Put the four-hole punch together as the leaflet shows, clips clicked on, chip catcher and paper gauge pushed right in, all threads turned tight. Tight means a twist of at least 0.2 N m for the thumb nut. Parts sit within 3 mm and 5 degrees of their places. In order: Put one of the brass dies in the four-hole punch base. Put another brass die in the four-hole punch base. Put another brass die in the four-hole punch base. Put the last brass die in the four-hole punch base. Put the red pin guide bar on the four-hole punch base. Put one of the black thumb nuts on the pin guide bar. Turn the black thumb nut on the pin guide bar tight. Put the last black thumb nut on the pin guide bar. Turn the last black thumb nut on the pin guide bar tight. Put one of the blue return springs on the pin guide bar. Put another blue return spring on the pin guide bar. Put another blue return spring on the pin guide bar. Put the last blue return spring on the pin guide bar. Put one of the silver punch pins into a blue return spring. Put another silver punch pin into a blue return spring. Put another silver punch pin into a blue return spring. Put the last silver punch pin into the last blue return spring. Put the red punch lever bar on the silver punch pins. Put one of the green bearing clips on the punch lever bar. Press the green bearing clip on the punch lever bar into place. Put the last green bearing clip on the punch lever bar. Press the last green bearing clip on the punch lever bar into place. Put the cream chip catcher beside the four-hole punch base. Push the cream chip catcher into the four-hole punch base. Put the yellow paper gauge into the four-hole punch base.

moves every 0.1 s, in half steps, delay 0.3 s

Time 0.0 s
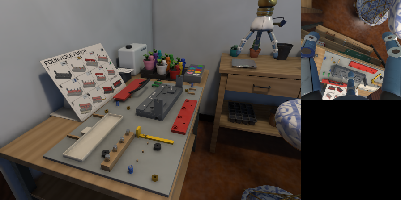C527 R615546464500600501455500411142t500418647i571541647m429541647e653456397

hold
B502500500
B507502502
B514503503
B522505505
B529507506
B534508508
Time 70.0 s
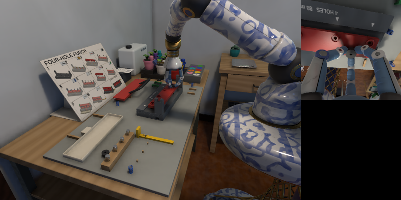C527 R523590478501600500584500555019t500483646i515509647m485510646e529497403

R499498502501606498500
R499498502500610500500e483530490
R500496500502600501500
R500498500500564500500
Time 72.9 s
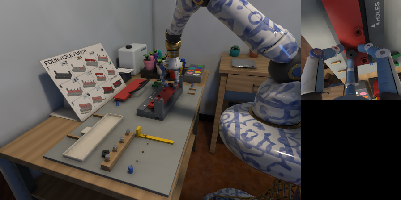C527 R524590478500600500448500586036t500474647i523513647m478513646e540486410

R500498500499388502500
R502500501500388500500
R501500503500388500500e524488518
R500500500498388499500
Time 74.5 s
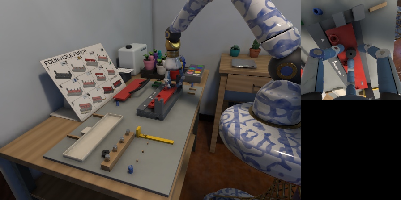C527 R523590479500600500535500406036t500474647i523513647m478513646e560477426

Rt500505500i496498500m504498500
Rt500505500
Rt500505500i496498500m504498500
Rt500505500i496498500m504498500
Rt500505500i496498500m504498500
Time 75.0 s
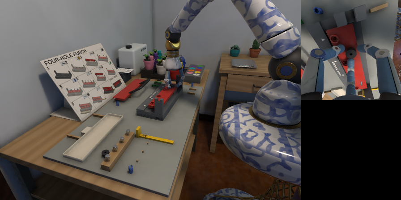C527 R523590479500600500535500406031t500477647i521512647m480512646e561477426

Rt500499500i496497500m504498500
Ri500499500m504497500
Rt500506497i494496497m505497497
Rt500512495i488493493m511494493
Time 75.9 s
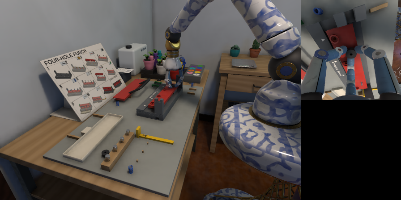C527 R523590479500600500531500405020t500482646i516509646m485509646e560477426

R501498498501608498500t500513494i484493492m514491492e473506478
R501498498500608500500t500514494i483493491m515490491
R501498498500606500500
R501498498501606498500
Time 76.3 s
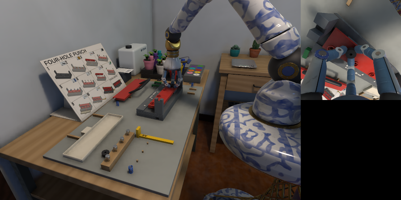C527 R523590479500600500468500405020t500482646i516508646m485509646e557478423

R501498498501608498500e470510476
R499498497501608498500
R499498497500606500500m515491492
R501498498500606500500
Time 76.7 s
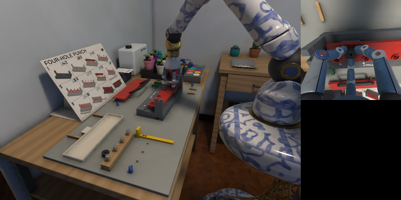C527 R524590479500600500411500455019t500483646i515509646m485509646e552479419

R501498498501606498500
R498498499501608498500e470518476
R498498499503608499500
R500498500502608501500
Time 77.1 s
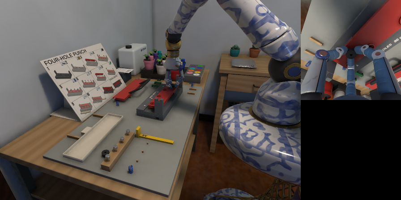C527 R524590478500600500405500531019t500483646i515509646m484509646e547482415

R500498500500606500500i484493492m516490491
R500498500500606500500e472524480
R500498500501606498500
R500496500501608498500
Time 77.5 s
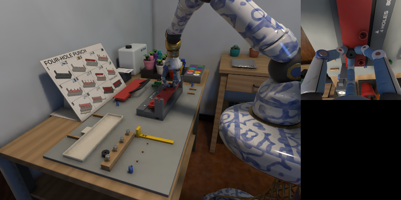C527 R524590478500600500455500589019t500483646i515509646m484509646e541485411

R500496500501608498500
R500498500503606499500e476526482
R500498500502606501500
R500496500500608500500
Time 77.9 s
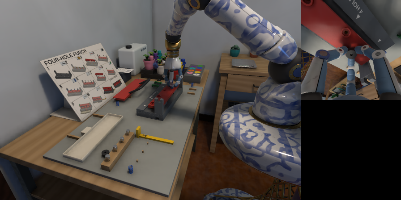C527 R523590478501600500531500595019t500483646i515510646m485510646e535490407

R502496501500608500500e476530486
R502496501501608498500
R500496500501606498500
R500496500501606498500
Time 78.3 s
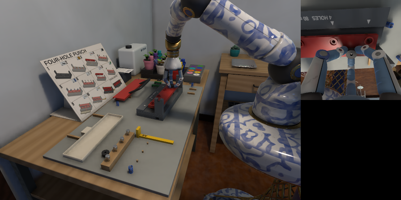C527 R523590478500600500588500547019t500484646i515510646m485510646e531495404

R502496501500606500500e484528488
R501496498500600500500
R501496498500564500500i483494491m517490490
hold
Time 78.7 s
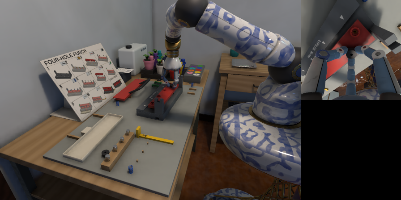C527 R523590479500600500592499461019t500484646i516510646m485510646e525503401

hold
hold
R501496498500498500500t500506497i491497496m508495496
R501496498500494500500t500499500i500499500m501500500
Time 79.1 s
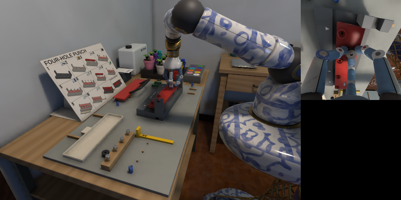C527 R523590479500600500571500430019t500483646i516510646m485510646e524505400

R501498498500486500500i501500500m499500500
R500498500500474500500t500499500i501501500m499501500
R500500500500442500500t500499499i501501499m498501499
R501500498500406500500t500498499i502501499m498502499e512480507
R501500498500390500500t500493500i506503500m494504500
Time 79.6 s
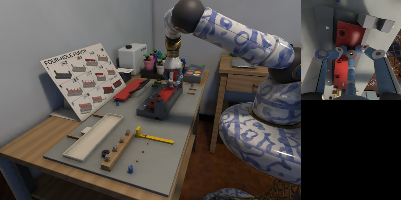C527 R523590479500600500574500433023t500481647i517510647m484510647e524505400

R500500500500388500500m494503500
R500498500497386501500i503502500m496501500e520470514
R501498498497388501500i501500500
R501500498500388500500
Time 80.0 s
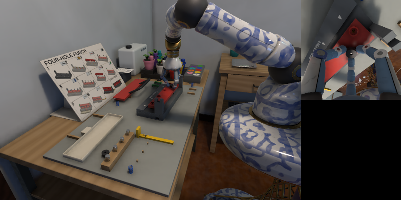C527 R523590478500600500599500485028t500478646i519512646m481512646e527501401

R500500500499388502500
R500500500499386502500e523474516
R500498500499388502500
R501498498500388500500
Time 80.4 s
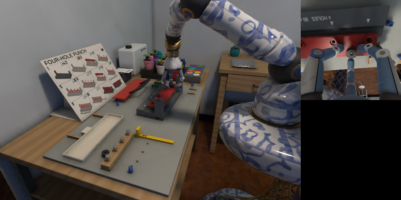C527 R523590478501600500571500570036t500474647i523513647m477513646e533493405

R502498501500388500500
R502500501500386500500e524480518
R500500500497388501500
R501500498497388501500
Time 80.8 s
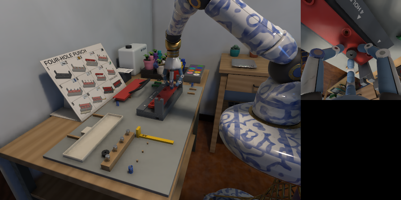C527 R523590478500600500498500600036t500474647i523513647m477513646e539487409

R500498500499388502500
R500500500499386502500e524484518
R500500500500386500500
R499500502500388500500
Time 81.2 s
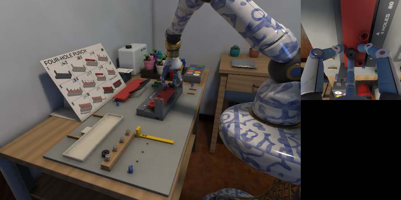C527 R524590478500600500433501574036t500474647i523513647m477513646e543484412

R500498500499388502500
R502498501497386501500
R502500501500388500500
R500500500500388500500e521494516
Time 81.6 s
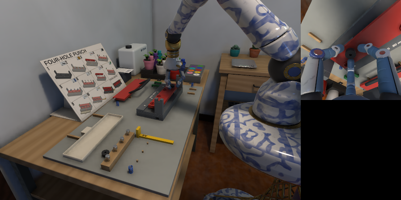C527 R524590478500600500400500501036t500474647i523513647m477513646e548481416

R498498499499388502500
R498500499497388501500
R499500502499388502500
R500500500499388502500
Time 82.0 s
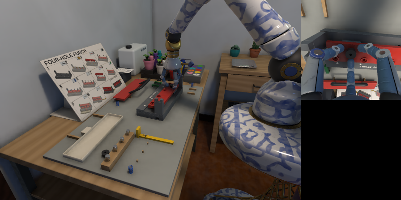C527 R524590479501600500431500427036t500474647i523513647m477513646e554479421

R500498500500394500500
R500498500500434500500
R500500500500474500500
hold
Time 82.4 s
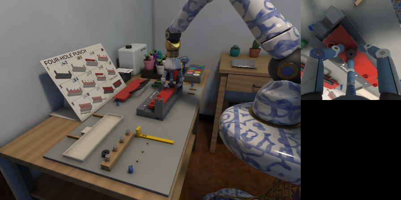C527 R523590479500600500506500400036t500474647i523513647m477513646e560478425

hold
Rt500503500i498499500m501499500
Rt500505500i496498500m503498500
Rt500505500
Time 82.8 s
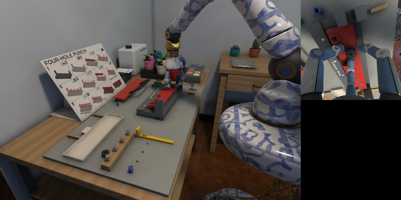C527 R523590479501600500536500407036t500474647i523513647m477513646e561477427

Rt500505500i496498500m503498500
Rt500505500i496497500m504498500
Rt500505500i496497500
Rt500501500i496497500m504498501
Rt500499500i499500500
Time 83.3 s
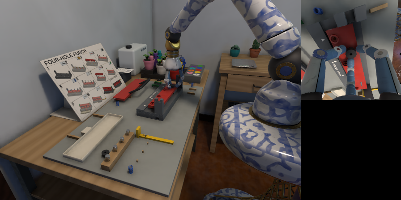C527 R523590479501600500535500406028t500479647i519511647m480511646e561477427

Rt500502499i498499499m501500500
Rt500508497i492496496m506497496
Rt500513495i486492493m512493493
Rt500511495i487492493m511494494
R501498498500508500500
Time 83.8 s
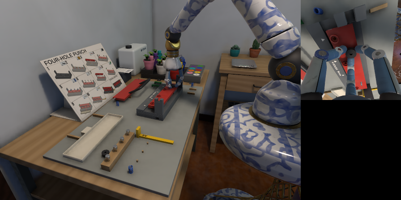C527 R523590479501600500535500406021t500482647i516509647m484509646e561477427

R501498498500544500500
R501498498500582500500t500511495m511494494
R501498498500602500500t500512495i486492493m512493494
R501498498500606500500t500513494i484491492m514492493
R501498498501608498500t500514493i484490491m514491492e472506477
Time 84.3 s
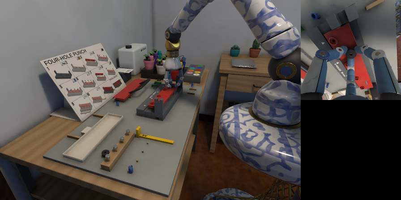C527 R523590479500600500515500401020t500483647i516509646m484509646e561478426

R501498498501608498500
R501498498501608498500m515492492
R501498498500606500500
R501498498500608500500
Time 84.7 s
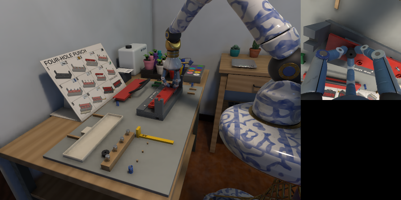C527 R524590479500600500442500419019t500483647i515509646m484508646e556478423

R499498497501606498500e472510477
R499498497501608498500
R499498497501608498500
R499498497500608500500
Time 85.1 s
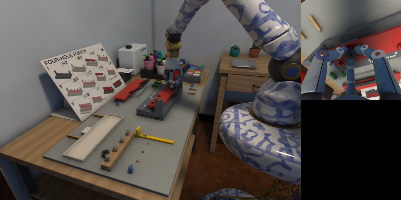C527 R524590479500600500400500493019t500483646i515509646m484509646e550480418

R499498497501606498500e473516475
R499498497501608498500
R499498497503608499500
R498498499502606501500e472518477
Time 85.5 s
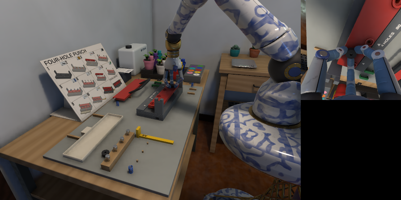C527 R524590479500600499418501557019t500483646i515509646m484509646e546482415

R498498499500606500500
R498498499501606498500
R498498499501608498500
R498498499500606500500
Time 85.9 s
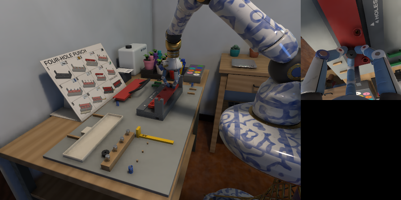C527 R524590478500600500482500598019t500484646i516509646m484509646e540486410

R500498500500606500500e474528481
R500496500501608498500
R499496502501606498500
R499498502501606498500
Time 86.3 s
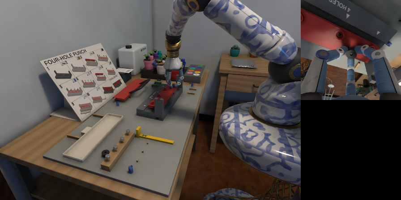C527 R523590478500600499564500577019t500484646i516509647m485509646e533492406

R500498500503606499500
R500496500503608499500e478530485
R500496500500608500500
R501496503500606500500
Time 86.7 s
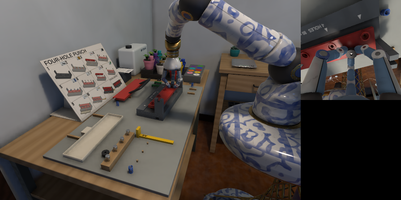C527 R523591478501600500598499520019t500484646i516509647m485509646e530497404

R502496501500600500500
R502496501501564498500e488522493
R500496500500526500500
Rt500510496i485491492m512492494
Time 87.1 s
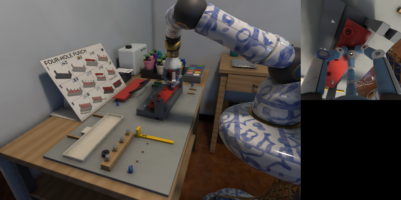C527 R523590479500600500584500445019t500484646i516509647m485509646e526502401

Rt500509496i487492493m510493494
Rm509493494
hold
hold
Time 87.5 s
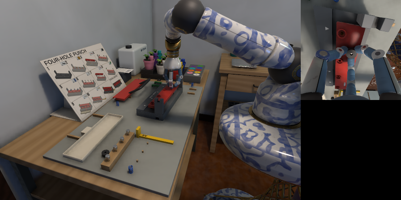C527 R523590479500600500571500430019t500483646i516509647m485509646e524505400

R500494500
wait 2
R500494500500498500500t500507497i490494495m508495496
R500494500500494500500t500502499i496498499m503498499
R500496500500488500500t500499500i501500500m499500500
R500496500500474500500t500499500i501500500m499501500
R500498500500440500500t500498499i501500499m499501499
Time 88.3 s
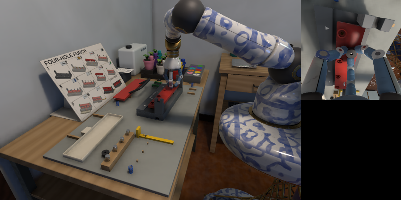C527 R523590479500600500572500431020t500483647i516509647m484509646e524505400

R501500498500408500500t500497499i502500499m498502499
R501500498500392500500t500493500i504502499m495504500e516474509
R501500498499388502500t500493501i505503500
R500500500499386502500m497502501
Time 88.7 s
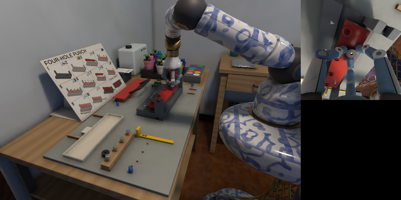C527 R523590479500600500590500457024t500481646i518511647m482510646e526503401

R502500501500388500500t500498500i502501500e520472514
R500498500500388500500
R501500498498386499500
R501498498499386502500e523476516
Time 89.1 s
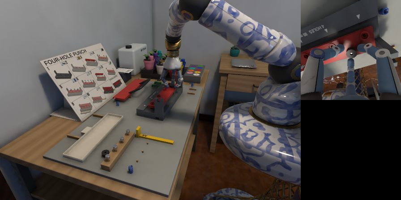C527 R523590478500600500590500544036t500474647i523513647m477513646e531495404

R500498500499386502500
R500500500500388500500
R502500501500388500500
R503500499497388501500
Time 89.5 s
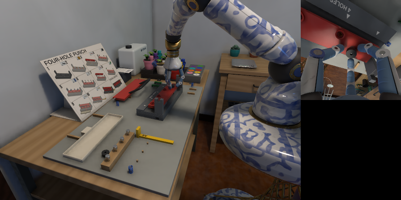C527 R523590478500600500537500593036t500474647i523513647m477513646e535491406

R500498500497388501500
R500498500499386502500e524482518
R500498500499388502500
R500500500500390500500
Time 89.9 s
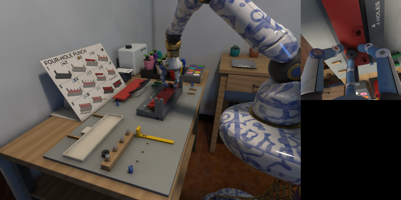C527 R524590478500600500458500591036t500474647i523513647m478513646e541486410

R502500501500390500500
R502500501500388500500
R500498500497388501500
R499498502497388501500e521492519
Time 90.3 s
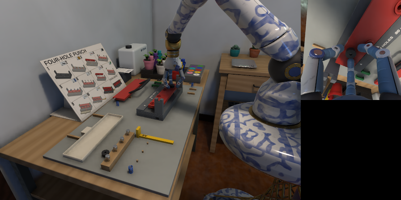C527 R524590478500600500405500531036t500474647i523513647m478513646e546482415

R500500500499388502500
R500500500499388502500
R500500500500386500500
R499500502500388500500
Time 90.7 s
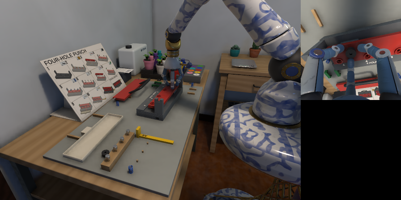C527 R524590479500600500412500452036t500474647i523513647m478513646e552479419

R500500500499386502500
R500498500499388502500e522496517
R500498500499396502500
R498500499500432500500
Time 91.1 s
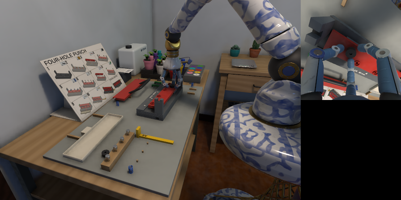C527 R523590479500600500486500401036t500474647i523513647m478513646e559478425

R500500500500472500500
hold
hold
hold
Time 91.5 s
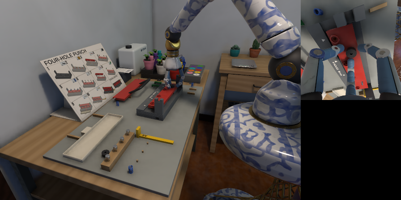C527 R523590479500600500535500406036t500474647i523513647m478513646e561477427

hold
R500502500
hold
R500502500
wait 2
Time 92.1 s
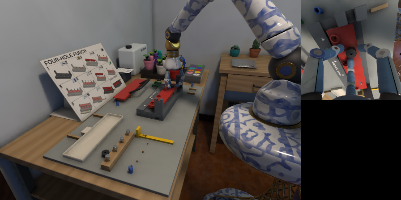C527 R523590479500600500536500407036t500474647i523513647m478513646e561477427

hold
Rt500505500i495498500m504498500
hold
Rt500505500i495498500m504498500
Rt500505500i495497500m504498500
Rt500505500i495497500m504498500
Rt500505500i500499500m504498500
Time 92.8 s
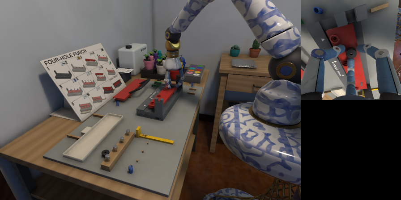C527 R523590479500600500536500407030t500477647i520512647m480512646e561477427

Rt500499500i500500499m504498500
Rt500505497i492495496m506497497
Rt500515493i479488489m516490490
Rt500521490i474485484m522487485
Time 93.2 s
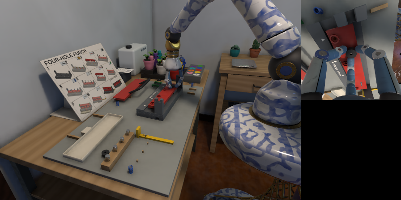C527 R523590479500600500535500407023t500482647i518511647m484510647e561477427

R500498500500524500500t500519490
R500498500500568500500
R501498498500600500500i476485485
R501498498501612498500t500519490i475485484m522485485
R501498498501614498500t500522488i472483481m524484482
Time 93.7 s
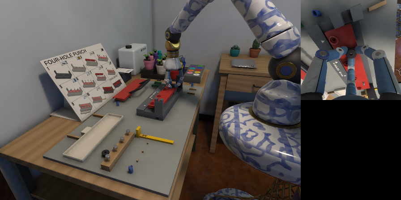C527 R523590479500600500515500401019t500483646i516510646m486509646e560478426

R501498498501612498500t500525486i470482478m527483479
R501498498500612500500t500526485i469481477m529482478
R501498498500612500500
R501498498501612498500m528482478e473510475
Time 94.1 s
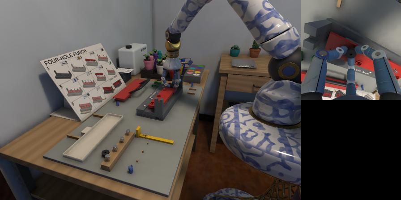C527 R523591479500600500446500416018t500483646i515509646m486509646e557478423

R501498498501612498500
R501498498501614498500
R501498498500614500500
R501498498501614498500e470514476
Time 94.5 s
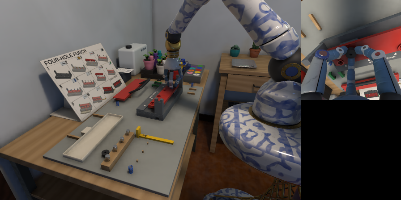C527 R523591479500600500402500481018t500483646i515510646m486509646e552480419

R502498497501612498500
R499498497501612498500
R499498497500612500500m527480478
R499498497500612500500e470520476
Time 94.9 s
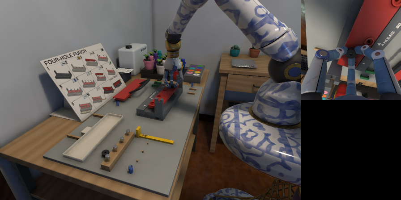C527 R524591479501600500420501559018t500483646i515509646m487510646e546482415

R499498497501614498500
R499498497501588498500
R499496497500546500500
Rm525476478
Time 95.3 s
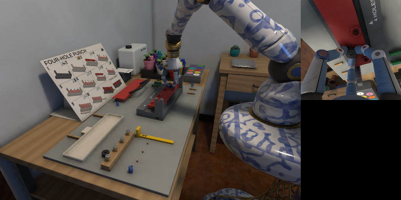C527 R524591479500600499488501599018t500484646i515509646m487510646e540486411

hold
Ri467485477m523475478
R497498498501504498500
R497498498501516498500
